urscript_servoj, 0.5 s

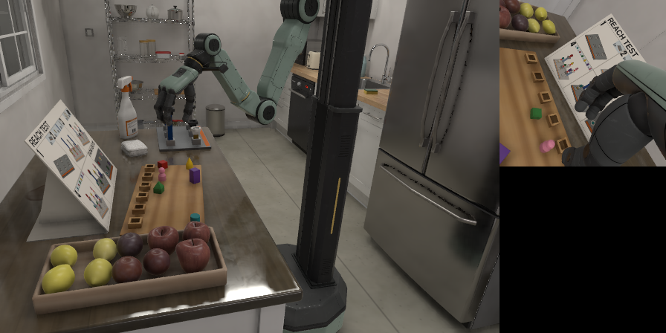R joints -23 18 125 4 -101 -11, 558 236 1142, 10 -3 -99, 82 57 6, 54, tips 20 19 149, 31 92 150, 8 93 150, -13 49 79. Torso joints 780. Base. Camera 609 1398 1462, -23 -89 -39, -97 23 4
servoj([-0.4052, 0.3061, 2.1758, 0.0699, -1.7710, -0.1924])
rq_move(135)
set_thumb([0.020, 0.019, 0.149])
set_index([0.031, 0.092, 0.150])
set_middle([0.008, 0.093, 0.150])
set_ring([-0.013, 0.049, 0.079])
set_torso([0.780])
set_base([0.000, 0.000, 0.0000])

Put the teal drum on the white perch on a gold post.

servoj([-0.5748, 0.3568, 1.9477, 0.1343, -1.6016, -0.2160])
set_index([0.031, 0.093, 0.150])
set_base([0.000, 0.000, -0.0005])
